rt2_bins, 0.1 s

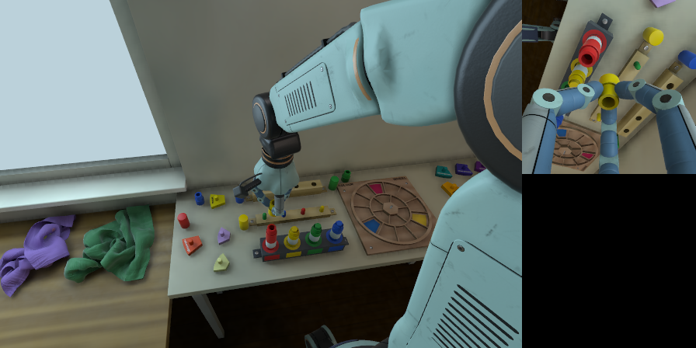R 338 -19 172, 0 0 -100, 94 -33 0, 15, tips 0 -16 146, 13 8 146, -14 8 146. Base. Camera 44 173 661, 59 -32 -74, -47 -88 0

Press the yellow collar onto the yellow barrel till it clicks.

0 116 121 125 128 128 128 255 128 128 128 128 128 128 128 128 128 128 128 128
